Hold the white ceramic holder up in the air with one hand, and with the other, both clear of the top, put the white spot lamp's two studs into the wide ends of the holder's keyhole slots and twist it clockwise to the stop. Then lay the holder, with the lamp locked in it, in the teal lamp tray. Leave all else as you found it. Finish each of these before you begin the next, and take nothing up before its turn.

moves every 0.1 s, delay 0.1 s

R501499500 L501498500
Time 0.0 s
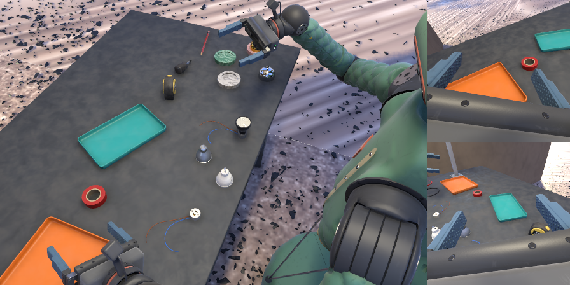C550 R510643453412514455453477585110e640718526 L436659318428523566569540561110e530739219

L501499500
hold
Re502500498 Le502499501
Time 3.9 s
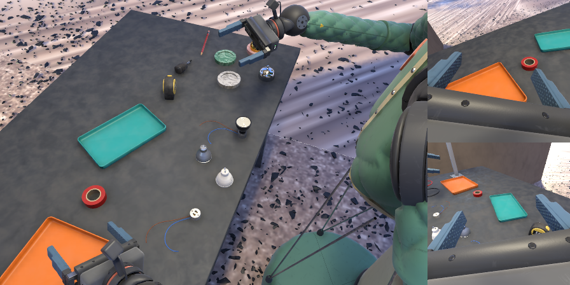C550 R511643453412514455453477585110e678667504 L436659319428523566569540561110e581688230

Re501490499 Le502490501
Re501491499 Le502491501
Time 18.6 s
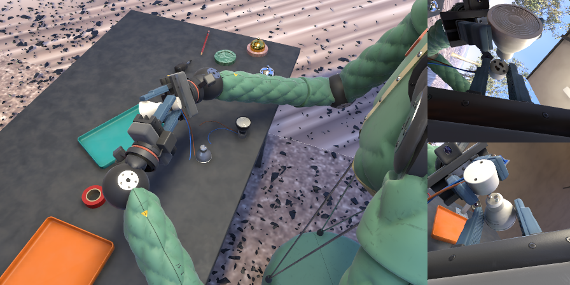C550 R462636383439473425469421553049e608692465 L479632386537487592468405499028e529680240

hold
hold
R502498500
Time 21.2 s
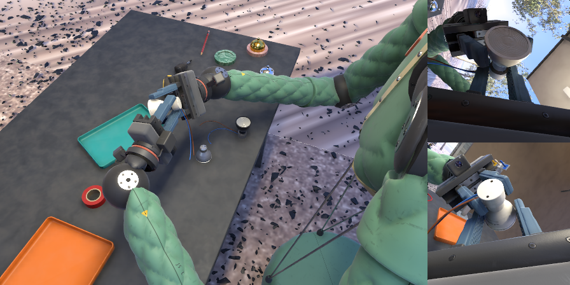C550 R468635383440472425471420553049e612693465 L479632386537487592469405499028e529680240

hold
R503498500
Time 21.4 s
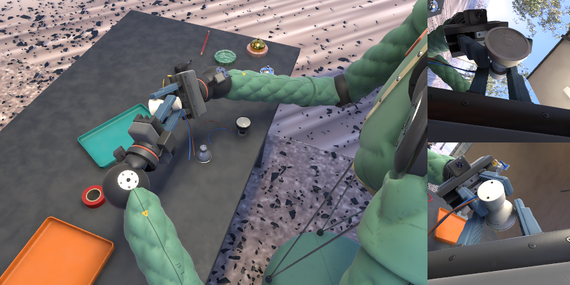C550 R468635383440472425471420553049e612693466 L479632386537487592469405499028e529680240

R503498500
hold
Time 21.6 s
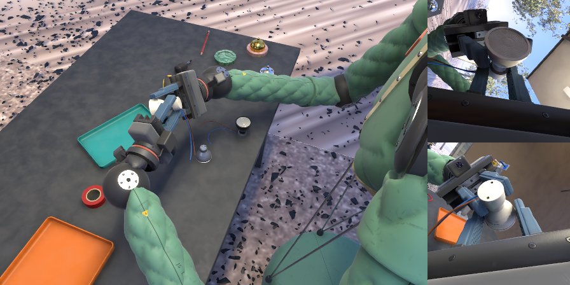C550 R468635383440472425471420553049e612693466 L479632386537487592469405499028e529680240

hold
R502498500503499500500
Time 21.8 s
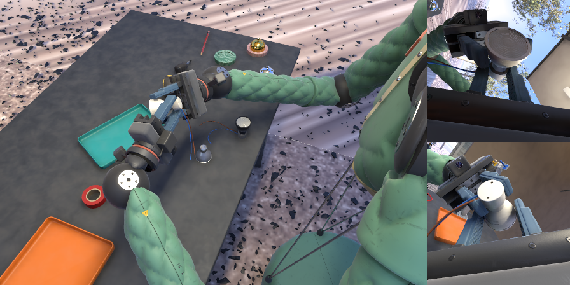C550 R468635383440472425471420553049e613693466 L479632386537487592468405499028e529680240

R503498500507498500500
R503498500511496500500
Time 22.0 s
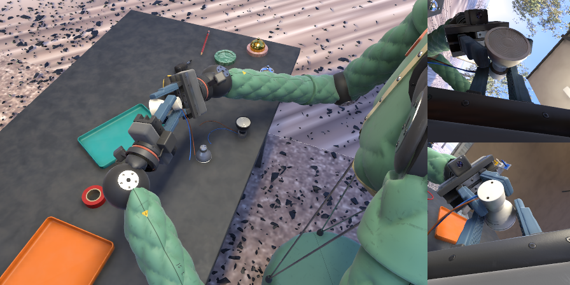C550 R468635383440475424471418550049e612692467 L479632386537487592468405499028e529680240

R503499500514494501500
R503499499516493501500
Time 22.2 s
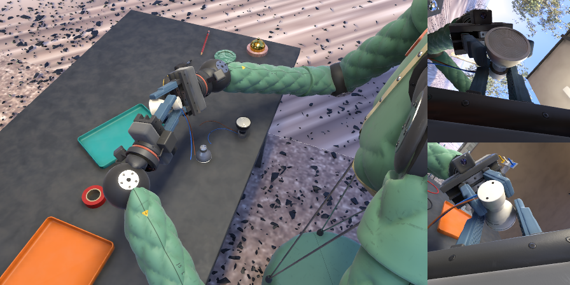C550 R469635383443482420470414541049e609688474 L479632387537487592468405499028e529680240

R503499499517494501500
R503499499517494501500e476469534
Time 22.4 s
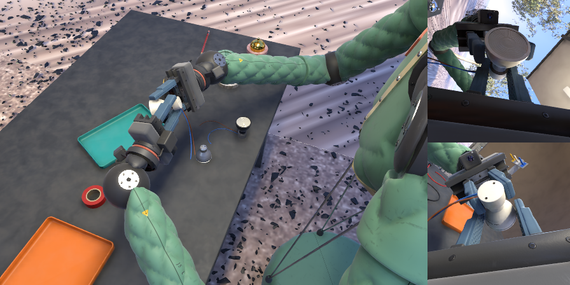C550 R469635383447492416469410529049e605682482 L479632387537487592469405499028e529680240

R503499500517493501500
R503499500516493501500
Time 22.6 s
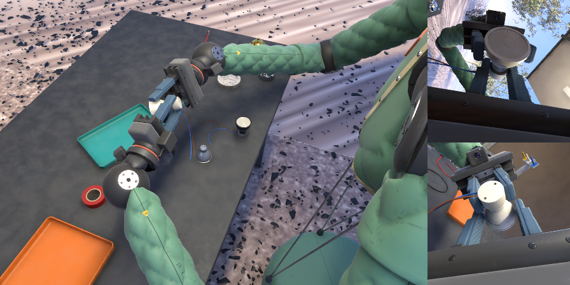C550 R469635383450502413468406516049e600675490 L479632386537487592469405499028e529680240

R503499500516494501500
R503498500517494500500
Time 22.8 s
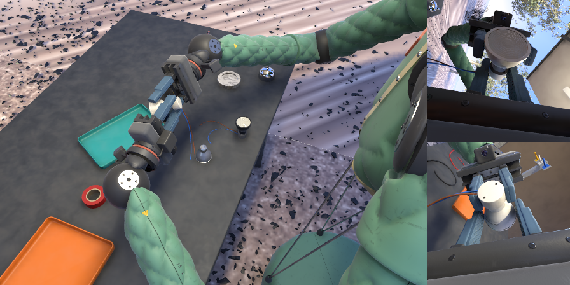C550 R469635383454512412469405503049e595669495 L479632387537487592468405499028e529680240

R503499500517494500500
R503499501517494500500
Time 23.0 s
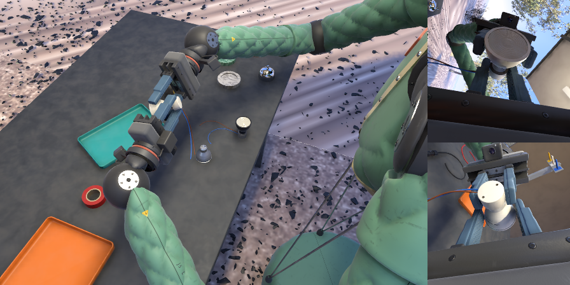C550 R469635383458524413469405489049e590663500 L479632386537486592468405499028e530680240

R503499501516494500500
R503498501515494500500
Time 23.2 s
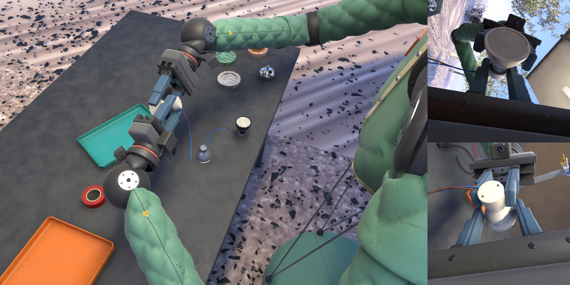C550 R469636383461534414471407476049e586657503 L479632387537486592468405499028e530680240

R503498501514495500500
R503498501512496500500
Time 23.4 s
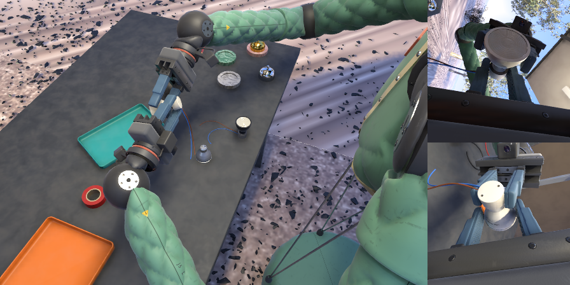C550 R469636383464544417472411465049e581652505 L479632386537486592468405499028e530680240

R503498501509497500500
R503498501507497500500
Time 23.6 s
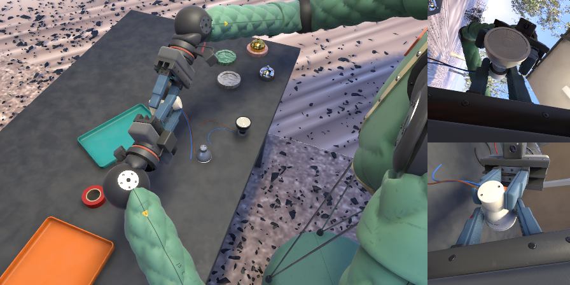C550 R469636383466550420474414457049e577647507 L479632386537486592468405499028e530680240

R503498501506498500500
R502498501505498500500
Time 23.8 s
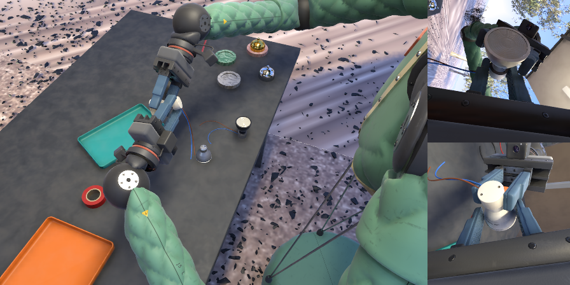C550 R469636383468554422475416452049e575645507 L479632387537486592468405499028e530680240

R502498501504499499500
R502498501503499500500
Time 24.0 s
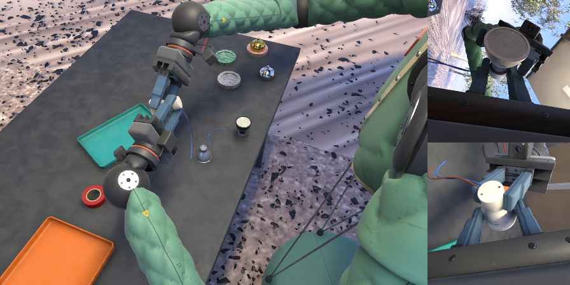C550 R469636383468556423475417450049e574643508 L479632386537486592468405498028e530680240

hold
hold
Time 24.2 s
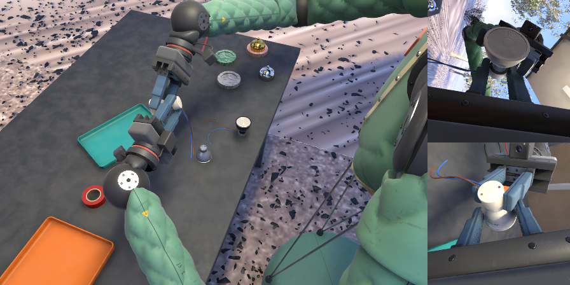C550 R469636383468557424475418449049e573642508 L479632386537486592469405498028e530680240

R502498500500500500500 L502498500500500500500
hold
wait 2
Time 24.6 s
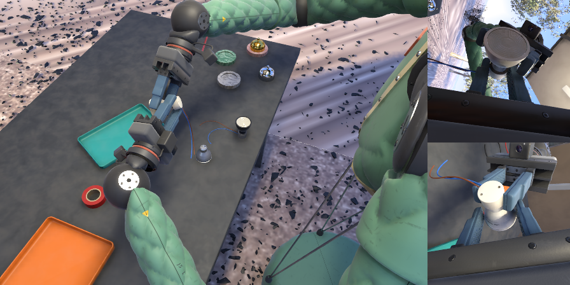C550 R469636383469557424475418449049e573642508 L479632386537486592468405498028e530680240

L501499501
R501499501
hold
R501499500
hold
R500499500499500500500
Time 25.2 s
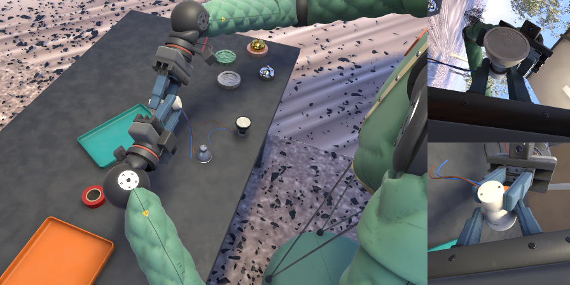C550 R469636383469557424475418449049e573642508 L479632387537486592468405498028e530680240

hold
hold
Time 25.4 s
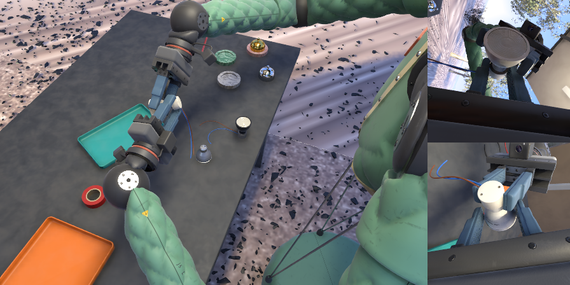C550 R469636383469557424475418449049e573642508 L479632387537486592468405498028e530680240

R501498500500501500521
L503498500
hold
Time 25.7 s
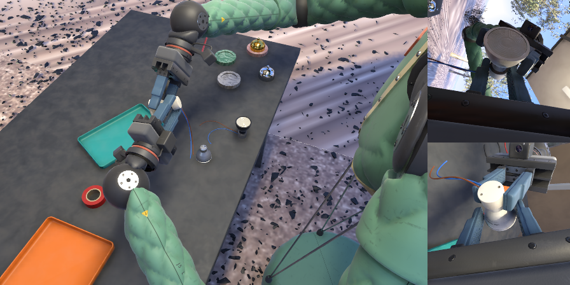C550 R469636383469557424475418449049e573643508 L479632387537486592468405498028e530680240

R501499500
hold
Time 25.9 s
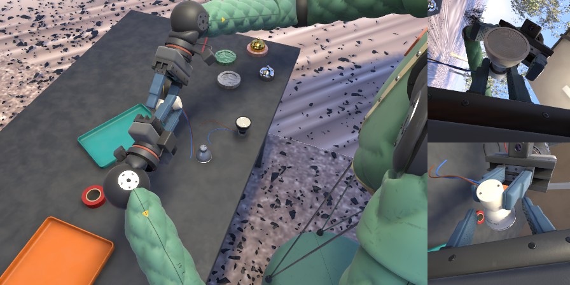C550 R469636383468557424475418449070e573643508 L479632386537486592468405498028e530680240

R501498501
R501497502
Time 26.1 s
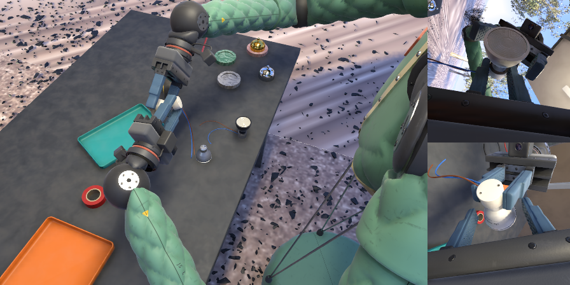C550 R469636383468557424475418449070e573643508 L479632386537486592468405498028e530680240

R500495507
R497493512
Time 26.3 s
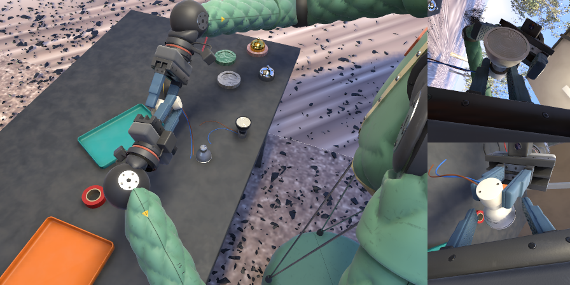C550 R468636384468557424475418449070e573642508 L479632386537486592468405498028e530680240

R494489520 L501499501
R493486526 L500499501499500500500
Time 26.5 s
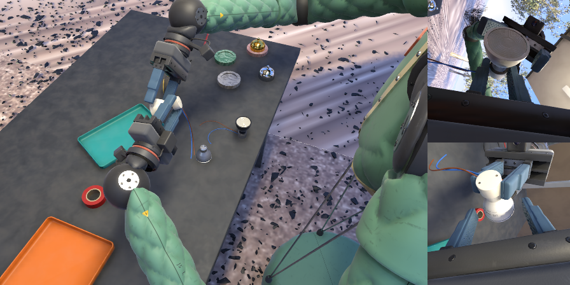C550 R467634387468557424475418449070e573641509 L479632386537486592468405498028e530680240

R497485530 L498501504497499500500
R504486531 L495505508494498499500
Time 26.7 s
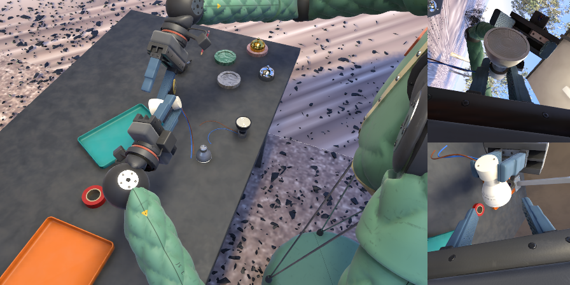C550 R465632393468557424475418449070e574639511 L479632387537487592468405499028e529680240

R515486534 L490509512490498499500
R525487535 L485512516486497498500
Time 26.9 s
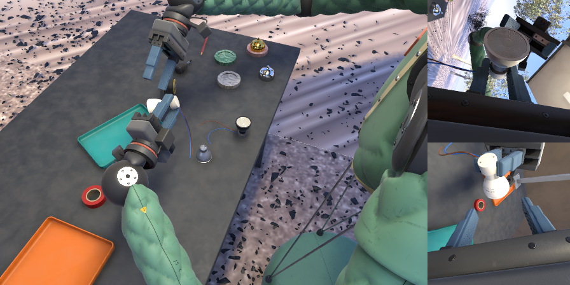C550 R467629400468557424475418449070e578637514 L477634389535491593467406504028e527678239

R529489535 L481514519483495498500
R529491530 L480516519482495498500e457475501
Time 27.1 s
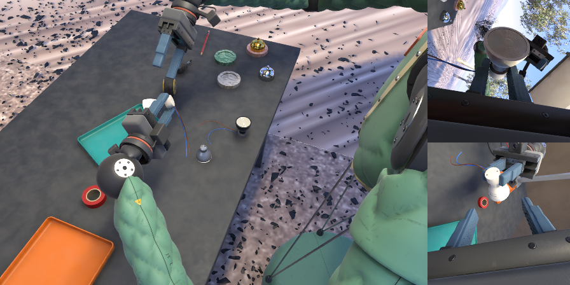C550 R472626408468557424475418449070e584635519 L473637393533501594465407514028e519674238

R522493522 L480516519483495498500e458477506
R515495514 L480516519482495498500e458477510
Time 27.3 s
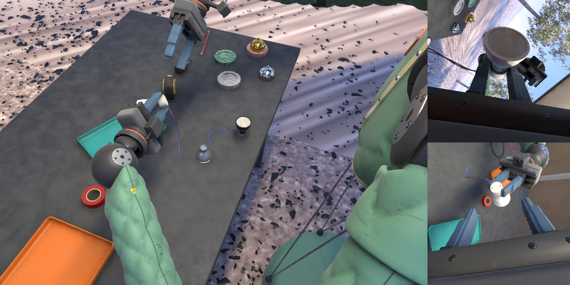C550 R478625414468556424475418449070e592634523 L468641397530513595463410524028e510668237

R508497507 L480517519482495498500e459479514
L481516518482495498500e463482519
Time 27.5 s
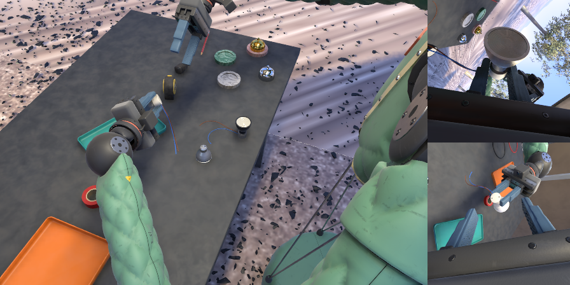C550 R480624416468557424475418449070e596633525 L464644401527525593460415534028e502663238

L480516518482495497500e464486524
L480515518482495498500
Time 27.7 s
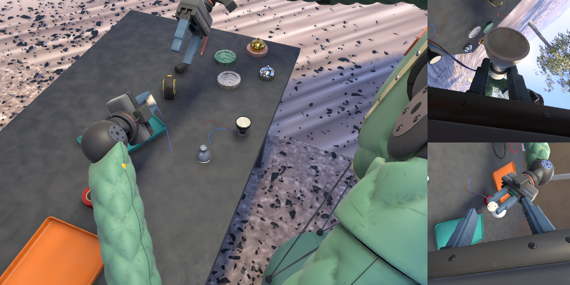C550 R480624416468557424475418449070e597633526 L459648405524536590457421544028e494659241

L481516518482496498500
R502498501 L482514518483496498500
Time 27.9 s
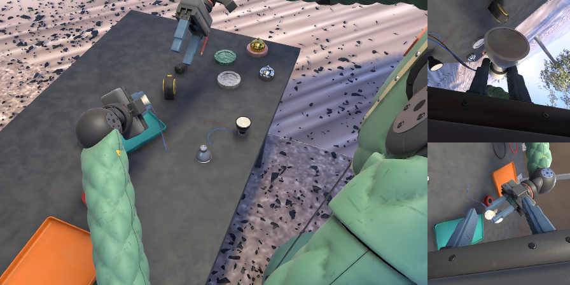C550 R480624416468557424475418449070e597633526 L455652409522548585454428552028e487656246

L482515518482495498500
L482515517482495498500
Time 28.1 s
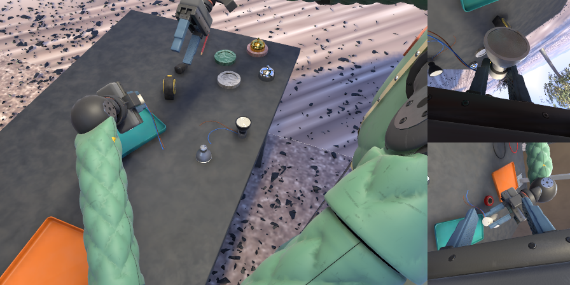C550 R480624417468557424475418449070e597633526 L450656413521558579451436559028e481654252

L481514517482495498500
L481514517482496497500
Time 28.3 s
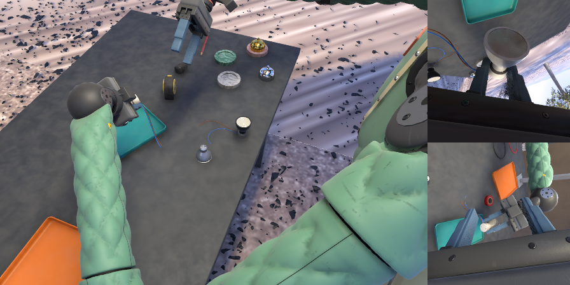C550 R480624417468557424475418449070e597633526 L446660417519568571447446566028e476653259

R502498500 L481514517483496497500
L482514517482496498500
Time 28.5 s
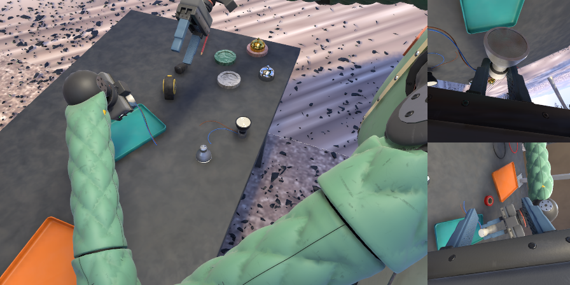C550 R480624417468557424475418449070e597633526 L441663421519576562444457570028e471651267

L483516514483496499500
L483518511483495498500
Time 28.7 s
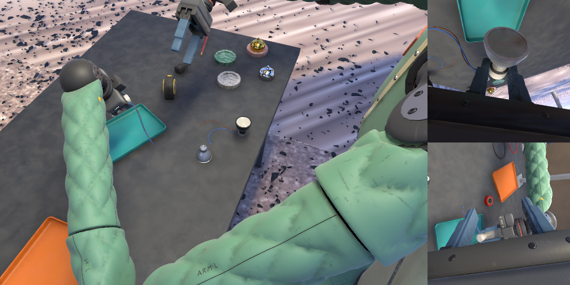C550 R480624417468557424475418449070e597633526 L437667424519583552441467574028e466649276

L485523505484495498500
L487528499485496499500
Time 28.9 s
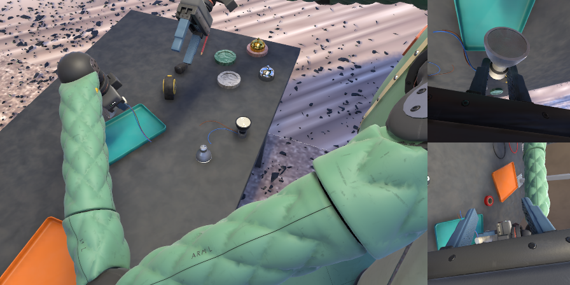C550 R481624417468557424475418449070e597632526 L433672426519589542438478575028e463647284

L490534493487497499500
L491538489487497498500
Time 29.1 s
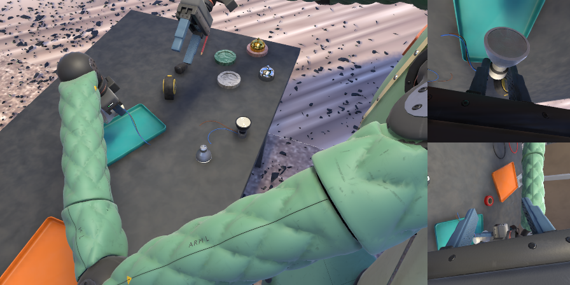C550 R481624417468556424475418449070e597632526 L430679426519592533435486575028e462646288

L493537489489497498500
L495531492492498499500
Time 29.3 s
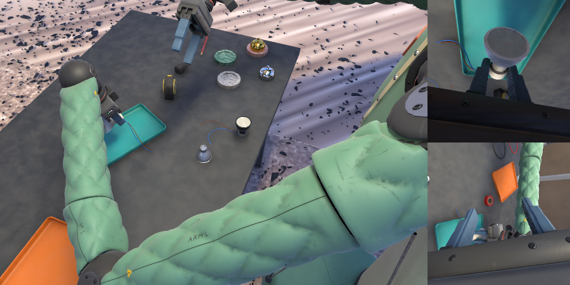C550 R481624417468557424475418449070e597632526 L428688423520595525434495575028e461647291

L497524495495499500500
L499517497
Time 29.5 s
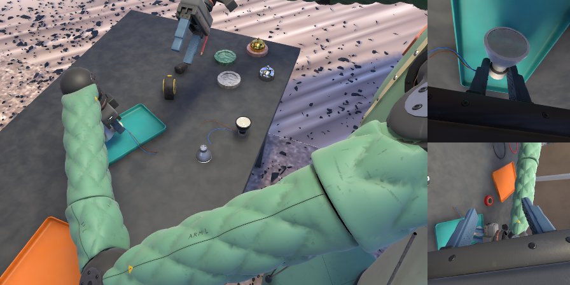C550 R481624417468557424475418449070e597632526 L427695422521596520433499574028e462648292

L500512499
L501507500
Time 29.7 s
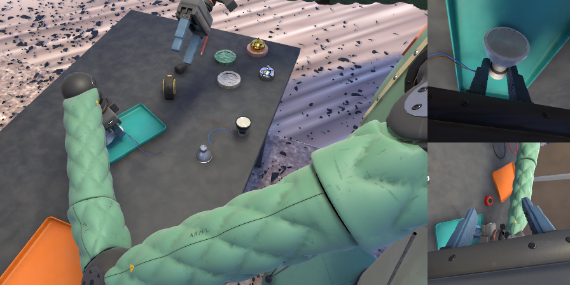C550 R481624417468556424475418449070e597632526 L427698421521596519433500574028e462648293

L501502500
hold
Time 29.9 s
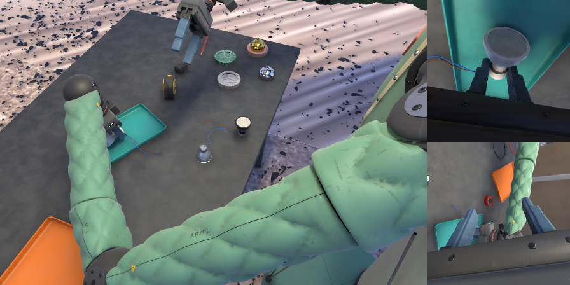C550 R481624417468556424475418449070e597632526 L427700422521596519433500574028e463649293

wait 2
L501499499
L501500499
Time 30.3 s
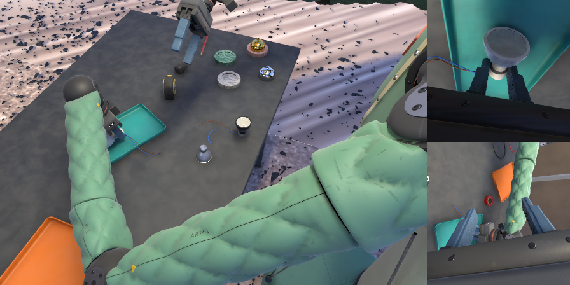C550 R481624417468556424475418449070e597632526 L427700422520596519433500574028e463649293

L501501500
L501501500
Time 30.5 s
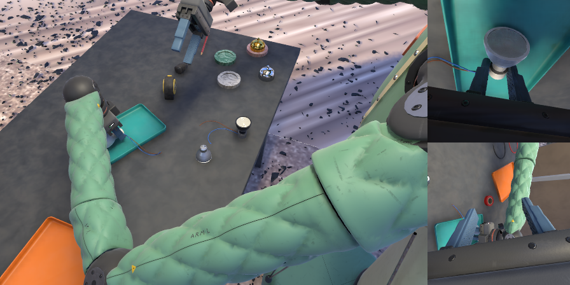C550 R481624417468556424475418449070e597632526 L427700421520596519433500574028e463649293

L501502500499500500500
L501502499
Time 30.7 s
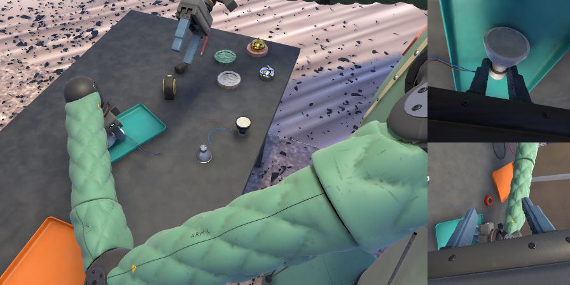C550 R481624417468556424475418449070e597632526 L427701422521596519433500574028e463649293

L501498499500500500500
hold
